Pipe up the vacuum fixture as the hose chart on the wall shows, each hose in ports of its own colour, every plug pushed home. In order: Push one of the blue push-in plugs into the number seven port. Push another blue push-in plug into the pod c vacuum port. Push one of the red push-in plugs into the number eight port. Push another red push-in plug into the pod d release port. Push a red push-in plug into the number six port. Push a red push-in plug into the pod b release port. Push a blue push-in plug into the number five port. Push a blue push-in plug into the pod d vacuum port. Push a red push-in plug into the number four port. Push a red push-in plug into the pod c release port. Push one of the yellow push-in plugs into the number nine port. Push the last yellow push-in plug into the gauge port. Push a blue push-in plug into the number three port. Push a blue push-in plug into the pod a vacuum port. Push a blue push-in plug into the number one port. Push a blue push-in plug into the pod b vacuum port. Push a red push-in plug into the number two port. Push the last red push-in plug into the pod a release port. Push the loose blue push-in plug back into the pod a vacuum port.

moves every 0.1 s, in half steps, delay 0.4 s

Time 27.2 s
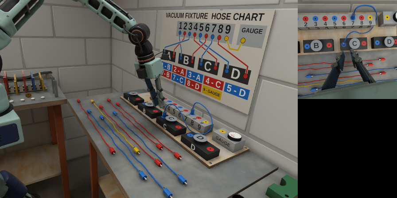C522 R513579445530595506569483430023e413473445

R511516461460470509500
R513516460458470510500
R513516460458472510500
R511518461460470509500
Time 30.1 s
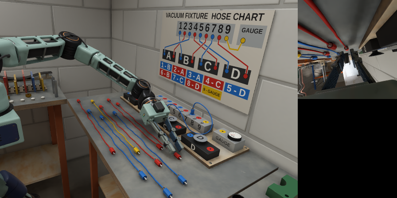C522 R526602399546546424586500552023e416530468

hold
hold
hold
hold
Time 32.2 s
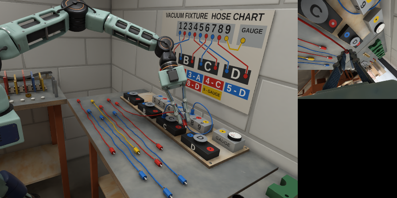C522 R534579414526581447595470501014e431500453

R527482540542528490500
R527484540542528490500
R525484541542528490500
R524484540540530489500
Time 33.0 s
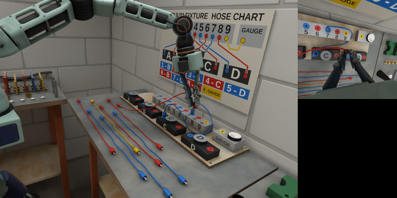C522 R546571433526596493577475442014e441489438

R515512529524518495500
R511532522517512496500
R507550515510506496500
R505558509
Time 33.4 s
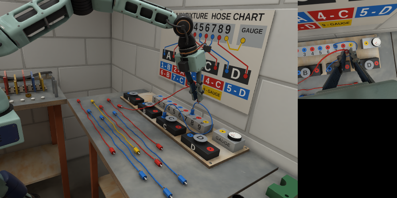C522 R551568442534593515561490421014e441485434

R505554506
R507544505
R505528506
R504512505
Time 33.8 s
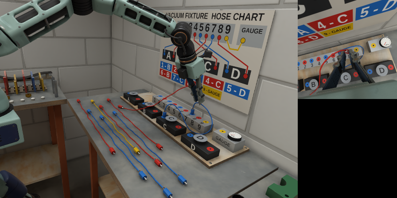C522 R554575447539589524552500415014e443486433

R501504502
hold
hold
R499512498
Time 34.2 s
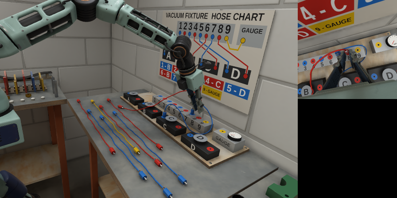C522 R555584448539589524552500415014e446491434

R499522496
R499524496
R500520500e504514507
R498520501498500501500
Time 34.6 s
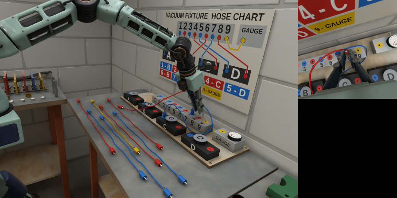C522 R555585448539589524552500415014e446491434

R498526504498500504500
R497532505
R497538505500498506500
R495534504
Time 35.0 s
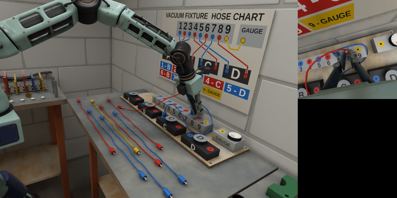C522 R555589448540589524552500415014e447493434

hold
R497516503498500504500
R497506503
R498500501498500501500
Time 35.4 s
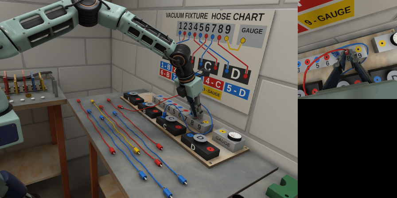C522 R555591448539589524552500415015e448495435

R500496500500500500500
hold
R500494500
hold
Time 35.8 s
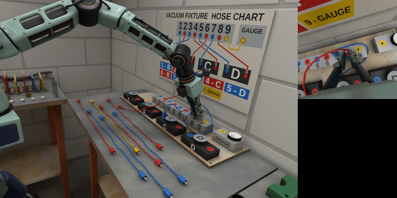C522 R555591448539589524552500415014e447494434

hold
R500498500
hold
hold
hold
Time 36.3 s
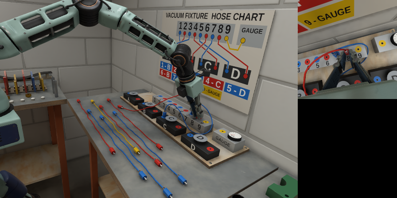C522 R555591448539589524552500415014e447494434

R500500500
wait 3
R500500500500500500510
R500500500500500500509
hold
hold
R499498498
R496492498
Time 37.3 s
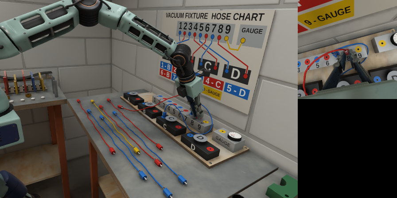C522 R555591448539589524552500415014e447494434

R493482495
R486464491501502502500
R477444486500506506500
R467424481501512513500
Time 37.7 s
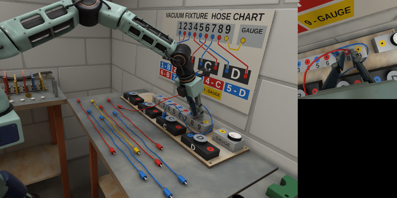C522 R555591448539589524552500415023e447494434

R462416480501516523500
R454420487502524533500e490484498
R446434502502528538500e498498501
R433460524503530540500e501506504
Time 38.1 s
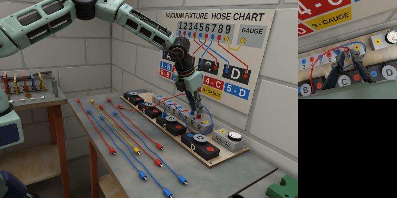C522 R552583446538589523550501414023e444488434

R425484539503530540500
R418502552501530541500
R414514559503530543500
R413524562504530541500
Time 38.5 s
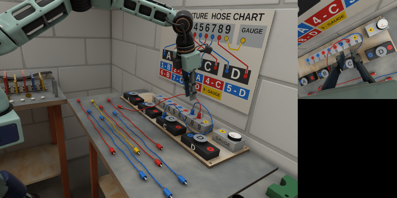C522 R542566444522595520534512407023e440483433

R416530559503530540500e500522521
R418538558503530540500e501526523
R419546557503530540500e503526519
R421550553503530540500e505528515
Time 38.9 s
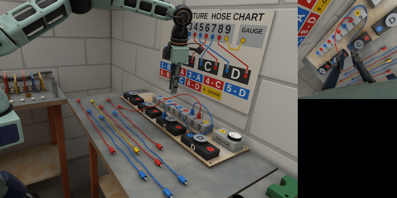C522 R525565454498598520507520402023e439485436

R421552553504530541500e505530515
R421554553504530539500
R423554551504530539500
R426550549503528537500
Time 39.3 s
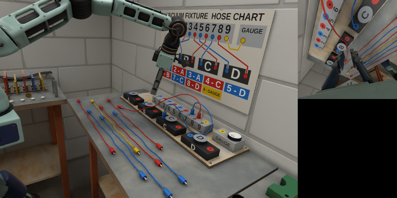C522 R507573466475594525478519404023e439490440

R430548545503526534500
R438544541502522527500
R449534533501516520500e493518517
R466522522501510513500
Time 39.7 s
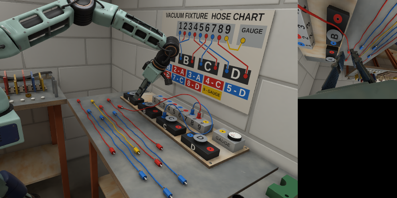C522 R490584478456582535452511413023e439495444

R481514511501504507500
R491504505501502502500
hold
hold
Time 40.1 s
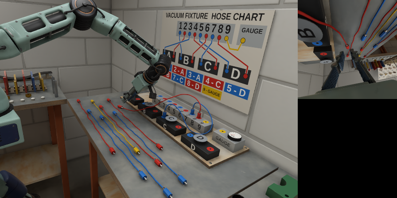C522 R476594487446571545437501423023e439499447

hold
R500508503
R495518507500498500500
R492526509
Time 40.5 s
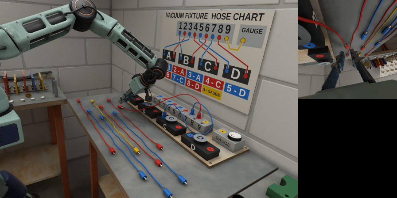C522 R473595489445569547435499424023e438500447

R489530509500498500500
R491528508
R494522505
R497514503
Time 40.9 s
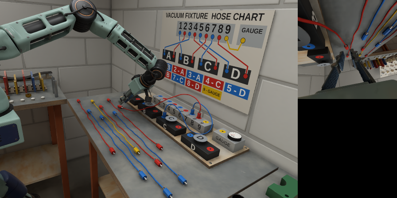C522 R473597489445569546435499424023e438501448

R498508501
R498504501
hold
R500502500500500500477
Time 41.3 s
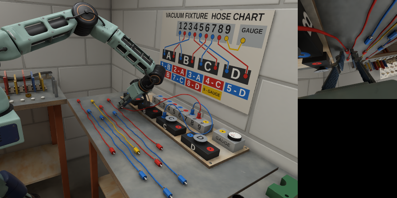C522 R471603491444569545436499423023e439504449

hold
hold
hold
hold
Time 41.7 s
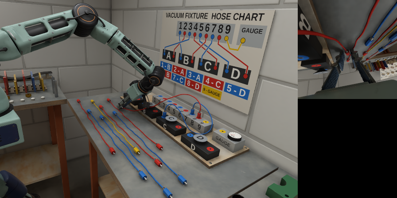C522 R471604491444569546436499423023e439505449

hold
hold
hold
R502490499
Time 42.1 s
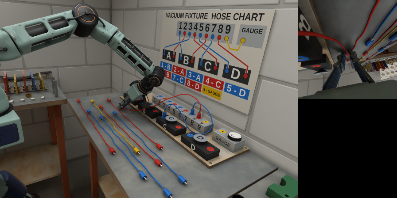C522 R471605491444569546436499423014e439505449

R506480495500498497500
R512466490500496494500e492482499
R518452484499492490500
R530440474499488480500
R541432462498484473500
R549432450498482470500
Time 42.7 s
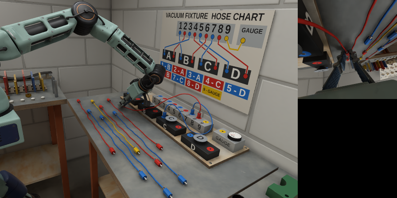C522 R472601490445570545437500423014e439503449

R556432443497480466500
R560436438497480466500e478454484
R558442436497478466500e480462486
R561456433497478466500e486466483
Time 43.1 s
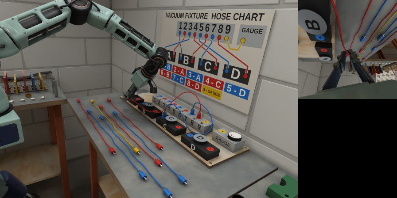C522 R479588484453579540445509417014e435494447

R563468429497478463500e490470482
R569480424497478463500e491472481
R568490423497480463500e496478483
R566494424497480463500
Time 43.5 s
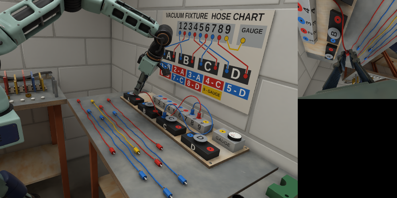C522 R492574470470590532463520409014e431484443

R565494422497480463500
R567494421497480463500
R565496422497480463500e503484476
R565496422497480463500e506484473
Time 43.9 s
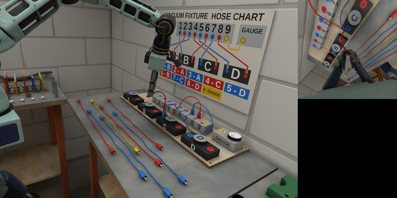C522 R507571453491596528485526405014e429478439

R565496420497480463500e512484468
R564498418497480463500
R561504423495480464500
R559514425495480464500
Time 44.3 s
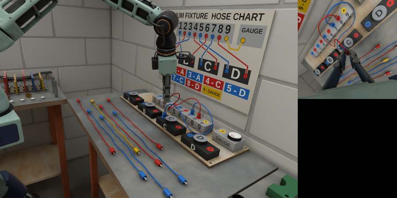C522 R521570436513596526508526404014e430473433

R559524425497480463500e538502449
R558534423500480463500e546512444
R555542426498480464500e554522443
R552546431497482469500e555532447
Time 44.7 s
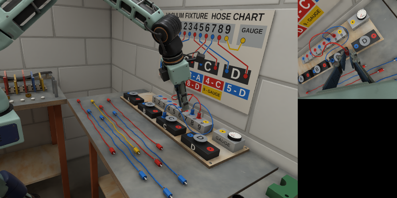C522 R535570419535590528529518406014e434470424

R542546445499486474500e550538457
R529542464500490482500
R517534480499496490500
R508524493
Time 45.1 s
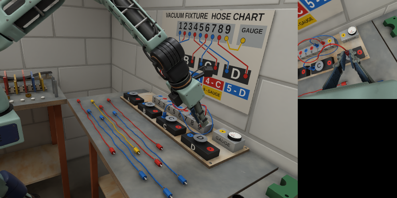C522 R547578402552579533547507412014e444473412

R503516500502500499500
hold
hold
hold
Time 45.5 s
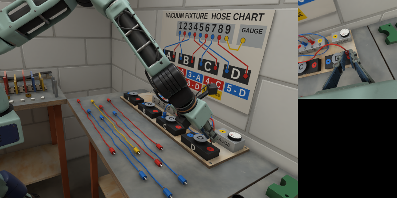C522 R553587395558573536552501415014e453480405

R497510500
R496518498
R497522497
R499520498498500501500
R500520503
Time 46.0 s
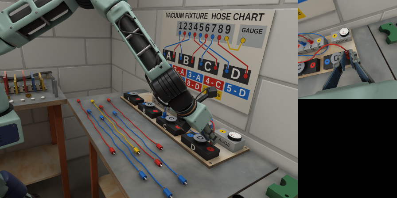C522 R553588395559572537552501415014e454482405

R500526503497500503500
R500532503
R500536503497498505500
R498530501
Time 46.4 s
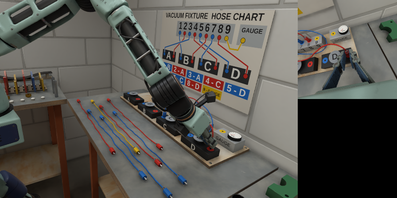C522 R553592394559572537552501415014e456484405

hold
R498516501498500504500
R498504501
R497498500500500503500
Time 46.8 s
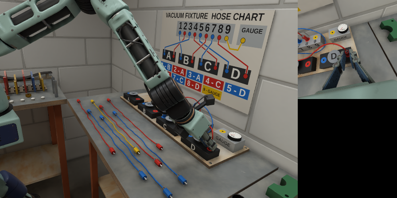C522 R553594394559572536553500415015e457485405

R497494500
R497494500502500499500
hold
hold
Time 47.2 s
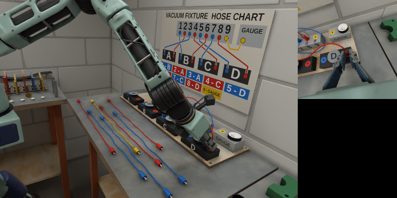C522 R553594394558573536553500415014e457485405

R500498500500500500500
hold
hold
hold
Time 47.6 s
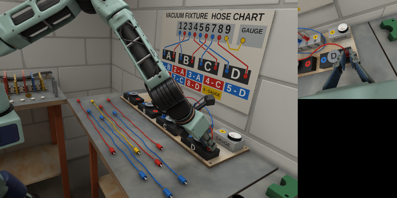C522 R553594394559572536553500415014e456485405

R500498500500500500510
R500498500500500500509
hold
hold
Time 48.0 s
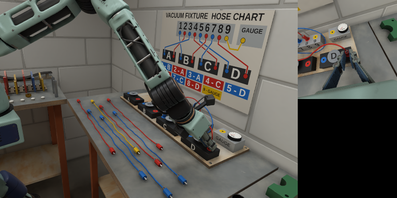C522 R553594394559572536553500415014e457485405

hold
R496496498
R490488495
R481474490501500502500
R470464484501502504500
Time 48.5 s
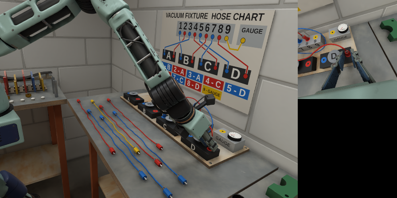C522 R553594394559572536553500415023e456485405

R458456489502506511500
R447456503504510520500
R441468527506516529500
R437482552507520536500
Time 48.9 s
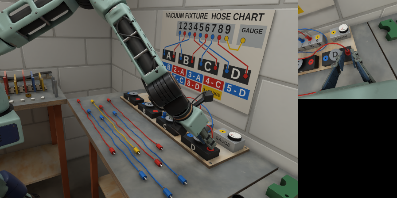C522 R550589393558573536552501415023e455482404

R437496571509520540500e463484548
R437506583510520542500e469496556
R437510589510522542500e472502553
R434512592510522542500e477504549
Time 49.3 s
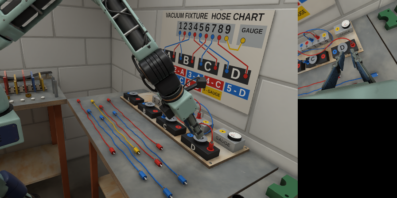C522 R538581396549580534543512410023e446472406

R432512593510522542500e481510548
R435512593510522542500
R434512592510522542500
R432512593511522543500
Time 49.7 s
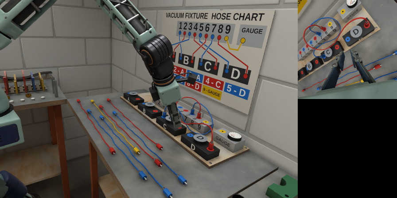C522 R524582414529590534521529407023e438469417

R432512593511524543500e499522533
R433514590511524543500e501524531
R432514593511522543500e503524524
R431514592511522543500e506524522
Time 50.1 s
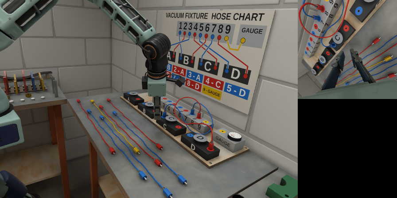C522 R509585434506593537494538408023e434471426

R431512592511522543500e507524520
R430514593511524543500e507524520
R431516592511524543500e507524518
R431516592513524542500e507526518
